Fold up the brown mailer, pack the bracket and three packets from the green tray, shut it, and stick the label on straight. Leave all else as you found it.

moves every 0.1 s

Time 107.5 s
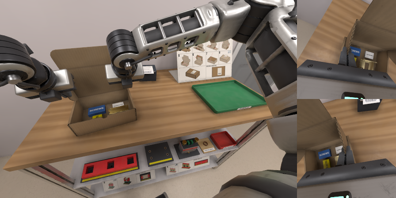C541 R474559346483578560596502526002e554501322 L424559329477578557592499539002e382520251 E478540

R504516488522500507500 L504517489522500508500
R504515491519498505500e489504503 L502515490518502508500
R504511493514496503500 L500511492513505507518
R502506496507496501500 L500506496506504504500
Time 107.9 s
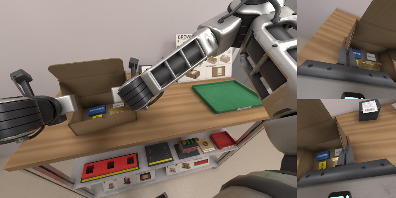C541 R477565342474555579595501530002e551504323 L425565324472555579594499534020e379528246 E478540

hold
R500500500500500500500
L499501499
L502504492496500499500
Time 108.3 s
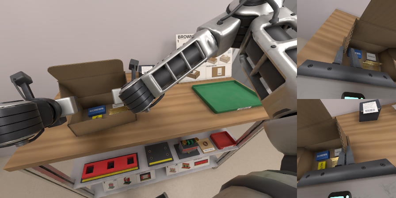C541 R477565342474555579595501531002e551504324 L425566324472555578594499534020e378529245 E478540

L505507485493500498500e500495499
L506508482491500497500
L502507481490500497500
L482498481489500497500
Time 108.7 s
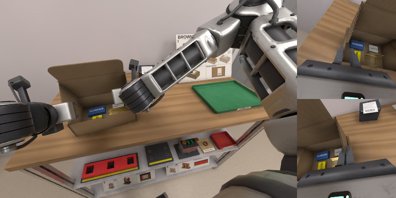C541 R477566342474555579595501531002e551504324 L427569317474565571594500534020e378527244 E478540

L464486483486503498500
L467475494482514504500
L480467506479526511500
L489463512478533515500
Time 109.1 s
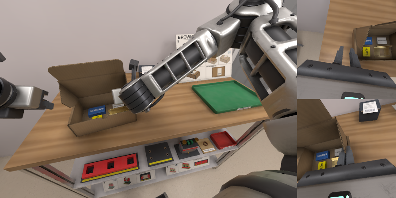C541 R477566342474555579595501531002e551504324 L414557315483582555599515507020e374520232 E478540

L491462514478535515540
L493464517478535514540
L496468520478536511539
L499472523479537507500
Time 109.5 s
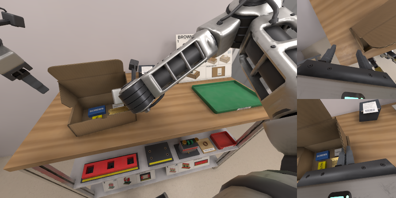C541 R477566342474555579595501531002e551504324 L412542323492594533583524451064e380511242 E478540

L500476524480538503500
L501480523481535502500
L501482521483532502500
L509485520486527501500
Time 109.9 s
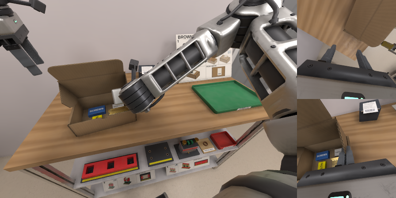C541 R477566342474555579595501531002e551504324 L413534332500600508547506412064e394505260 E478540

L524488519490520501500
L539492517494513501500e545487526
L552496515e542487519
L545499511
